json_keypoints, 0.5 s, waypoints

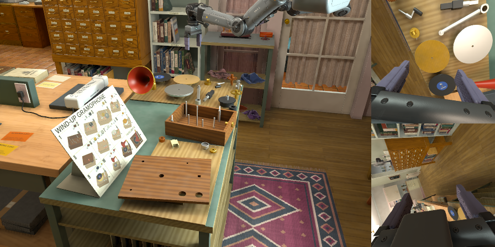R 505 -260 391, 88 -2 -47, -47 -7 -88, 94. L 641 180 269, 0 0 -100, 0 100 0, 94. Base. Camera -608 1618 798, 59 -65 -49, -74 -67 -1
{"right": {"points": [399.5, -258.0, 447.9, 532.2, -256.3, 441.4, 478.4, -264.0, 341.2]}, "left": {"points": [641.1, 180.3, 389.4, 640.9, 237.4, 269.5, 640.9, 123.4, 269.4]}, "base": [0.0, 0.0, 0.000]}

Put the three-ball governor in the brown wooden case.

{"right": {"points": [399.5, -256.0, 447.5, 532.2, -254.6, 440.9, 478.3, -262.2, 340.7]}, "left": {"points": [640.7, 182.7, 389.7, 640.7, 239.7, 269.7, 640.7, 125.7, 269.7]}, "base": [2.9, -6.7, -0.017]}
